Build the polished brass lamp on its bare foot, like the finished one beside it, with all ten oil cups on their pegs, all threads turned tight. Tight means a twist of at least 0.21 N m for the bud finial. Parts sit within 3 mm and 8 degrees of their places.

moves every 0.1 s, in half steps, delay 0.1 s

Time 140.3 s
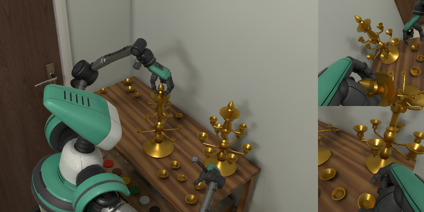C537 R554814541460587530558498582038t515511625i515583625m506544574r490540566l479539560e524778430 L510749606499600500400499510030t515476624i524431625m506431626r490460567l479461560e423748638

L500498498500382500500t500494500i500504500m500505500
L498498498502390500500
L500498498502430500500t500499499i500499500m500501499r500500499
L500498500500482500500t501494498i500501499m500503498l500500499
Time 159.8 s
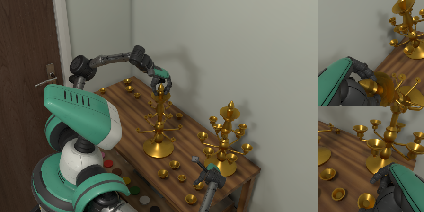C537 R554814541460587530558498582038t515511625i515583625m506544574r490540566l479539560e524778430 L510749606500600499414500450025t515474624i524434625m506434625r490460565l479461559e422740635

L500500498500482500500t500496499m500502499
L500500500500542502500t502485496i499507498m500508496r500500498l500500498
L498500502500588502500t504476491i498511496m499512494r500500497l501500497
L500500502500610500500t503479493i498510497m499511496r500500497e466546525
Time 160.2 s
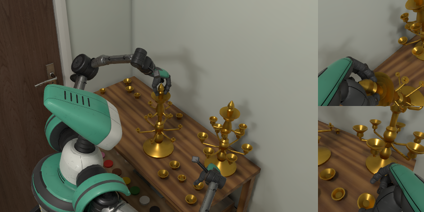C537 R554814541460587530558498582038t515511625i515583625m506544574r490540566l479539560e524778430 L510749605499600500413500450020t515471624i524436625m506435625r490460565l478461558e424737633

L500500500500614500500i498510497r500500497l501499497
L502498500500614500500t500480494r500500497
L502500500500614500500t500481494r500500497l500500498
L502500500500614498500t499483495i499509497m501508497r500500497l500500498
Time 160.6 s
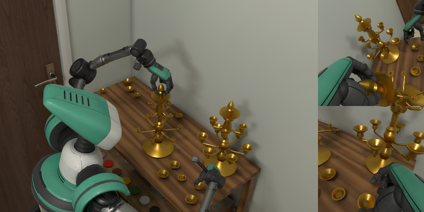C537 R554814541460587530558498582038t515511625i515583625m506544574r490540566l479539560e524778430 L510749605499600500404499528020t517471624i523436625m505437625r490460561l479460555e421745637

L502500500500614500500t499487496i499506498m501505498e559504491
L502500498500616500500t500496499i500502499m500502499r500500501l500499500
L502500498500608500500t500501500i500499500m499500500l500500501
L502500498498570500500t500501500i500499500m499499500
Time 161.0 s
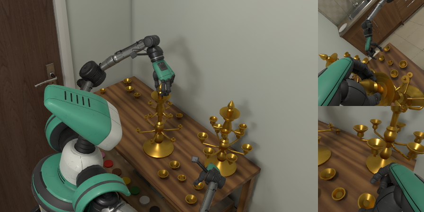C537 R554814541460587530558498582038t515511625i515583625m506544574r490540566l479539560e524778430 L510749605500600501454500589021t517473624i524435625m506436625r491460560l479460554e432748636

L502500498500528502500t499501500i500498500m500498500
Lt499501500i500498500m500497500l501500501
Li500498500
L498500500500502500500
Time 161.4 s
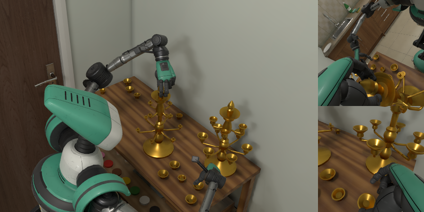C537 R554814541460587530558498582038t515511625i515583625m506544574r490540566l479539560e524778430 L510749605500600500473500596027t518475624i524433625m505434625r491460561l479460555e439748633

L500500500500504500500t499500499m500499500
L500498500500500500500
L498498500500460502500
L498498500500414500500e430496522
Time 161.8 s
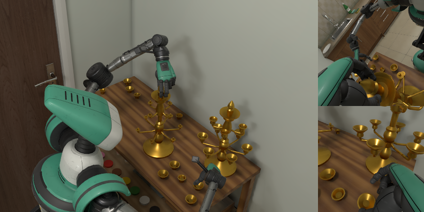C537 R555814541460587530558498582038t515511625i515583625m506544574r490540566l479539560e524778430 L510749605500600500472500596028t517476624i524432625m505433625r491460561l479460555e440748633

L496498502500388500500
L494498500500382498500
L498500500500382498500m500499500r500500501l500500501
L500498498500382498500t499500501r500500502l500500502e456480498
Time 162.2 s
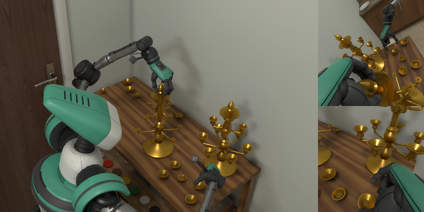C537 R554814541460587530558498582038t515511625i515583625m506544574r490540566l479539560e524778430 L510749606499600501413499549028t516476623i524432625m505433625r491460561l479460555e425747637

L500498498498384500500i500499500m501499500l500501503
L498498498498384500500i500501501m501502501r499500504l500501504
L498500498500382500500t499495500i500504500m501504500e520450476
L500500498502390500500i500505500m500504500
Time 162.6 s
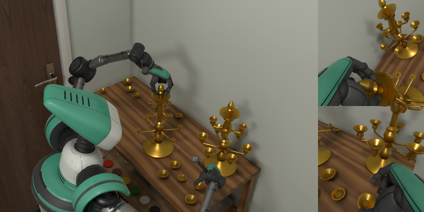C537 R554814541460587530558498582038t515511625i515583625m506544574r490540566l479539560e524778430 L510749605499600499405499469028t516476624i524432626m506433626r490460564l479461559e421742636

L500498498502430500500t500495500
L500498500500482500500t501494498i500503499m500504498l500500499
L498500502500542500500t502486496i499506498m500508497r500499497l501500497
L498500502500588500500t503481494i499508497m500510496r500500497e468538524
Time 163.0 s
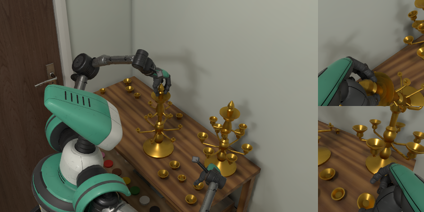C537 R555814541460587530558498582038t515511625i515583625m506544574r490540566l479539560e524778430 L510749605500600500422500437022t515472624i524436625m506435625r490460565l478461559e425735632

L500498502500610500500r500500497l501499497
L500498500500614500500t500481494i499509497m499510496r500500497l501500497
L502498500500614500500i498509498m499509497l500500498
L502498500500616500500t499482495r500499497l500500498e522522506
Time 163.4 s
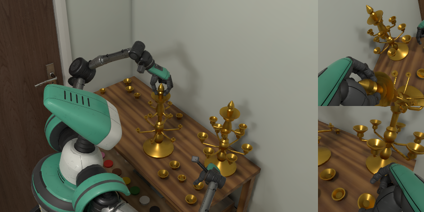C537 R554814541460587530558498582038t515511625i515583625m506544574r490540566l479539560e524778430 L510749605499600501400499508020t517471624i524436625m506436625r490460561l479461555e420744637

L502498500500614500500
L502498500498614500500t499487496i499506498m500506498r500500498l500500499
L502500500498616500500t500496499i500502499m500502499r500501501e576502484
L504500498498608500500t500501500i500499500m500499500l500500501
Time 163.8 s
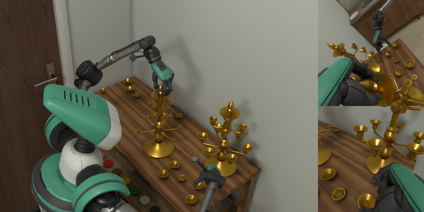C537 R554814541460587530558498582038t515511625i515583625m506544574r490540566l479539560e524778430 L510749606500600500437499577020t517472624i523436625m506436625r490460559l478460554e428748637

L502500498500568500500t499501500i500499500
L500500498500518500500t499501500i500499500m500498500
L498498500500458502500t499501500i500498500m500497500
L498498500500414502500
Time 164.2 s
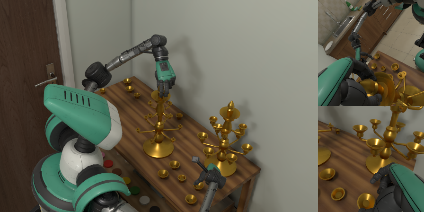C537 R555814541460587530558498582038t515511625i515583625m506544574r490540566l479539560e524778430 L510749605500600500467500595025t518475625i524434625m506435625r490460560l478460555e438747634

L496498500500392500500t499501499e416498519
L496498500500386500500
L498498500500384500500t499500500i500499500m500499500r500500502l501500501
L500498498500386498500r500499503l501500502e460478497
